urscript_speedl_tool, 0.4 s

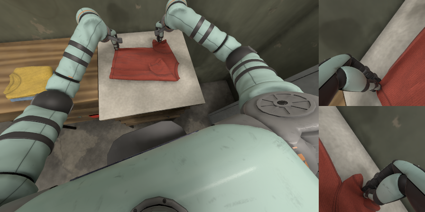R 26 437 513, 0 100 -1, -42 1 91, 0, tips 11 34 104, 18 38 104, 4 42 106. L -197 450 461, 0 100 -2, 0 -2 -100, 0, tips 13 -37 105, 19 -44 106, 4 -39 105. Base. Head -20 63. Camera 477, 6 95 30, 100 -6 0

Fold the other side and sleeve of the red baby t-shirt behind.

speedl(in_tool([0.017, -0.036, -0.051, -0.05, 0.00, 0.11]), a=5) # right
rq_move(254) # right
set_thumb([0.000, 0.000, 0.000]) # right
set_index([0.000, 0.000, 0.000]) # right
set_middle([0.000, 0.000, 0.000]) # right
speedl(in_tool([0.000, 0.014, -0.019, 0.08, 0.00, 0.00]), a=5) # left
rq_move(255) # left
set_thumb([0.000, 0.000, 0.000]) # left
set_index([0.000, 0.000, 0.000]) # left
set_middle([0.000, 0.000, 0.000]) # left
set_base([0.000, 0.000, 0.000])
set_head([0.00, 0.00])
